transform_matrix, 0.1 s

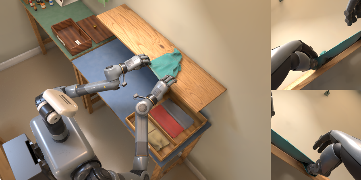R 667 42 1235, 90 15 -41, 41 7 91, 45, tips 17 16 124, 26 78 125, 6 78 125, -15 78 121. L 649 221 1212, 80 -8 -60, -59 6 -80, 0, tips 17 -61 118, 26 -70 124, 6 -70 124, -14 -66 121. Base. Camera 42 -456 2259, 36 44 -82, 82 -57 5
right matrix: -0.164 0.405 0.899 0.667 0.986 0.072 0.148 0.042 -0.005 0.911 -0.412 1.235; gripper: 0.045; thumb: 0.017 0.016 0.124; index: 0.026 0.078 0.125; middle: 0.006 0.078 0.125; ring: -0.015 0.078 0.121
left matrix: -0.098 -0.594 0.798 0.649 -0.995 0.059 -0.079 0.221 0.000 -0.802 -0.597 1.212; gripper: 0.000; thumb: 0.017 -0.061 0.118; index: 0.026 -0.070 0.124; middle: 0.006 -0.070 0.124; ring: -0.014 -0.066 0.121
base: 0.000 0.000 0.000

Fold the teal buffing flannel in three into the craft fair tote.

right matrix: -0.164 0.406 0.899 0.665 0.986 0.071 0.148 0.040 -0.004 0.911 -0.412 1.233; gripper: 0.022; thumb: 0.017 0.029 0.124; index: 0.025 0.065 0.125; middle: 0.006 0.066 0.125; ring: -0.014 0.066 0.121
left matrix: -0.098 -0.595 0.798 0.649 -0.995 0.059 -0.079 0.221 0.000 -0.802 -0.597 1.212; thumb: 0.021 -0.076 0.109; index: 0.025 -0.053 0.119; middle: 0.006 -0.063 0.121
